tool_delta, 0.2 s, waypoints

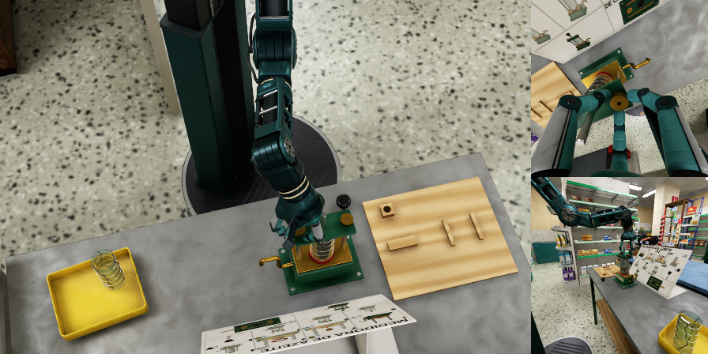R 17 1443 667, -1 100 1, -71 -1 71, 27, tips 0 -22 153, 19 11 153, -19 11 152. Base. Camera 1668, -3 88 48, 100 4 0

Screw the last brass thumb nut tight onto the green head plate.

R501499499501500423492t500505498i495497498m504497498 B500500500
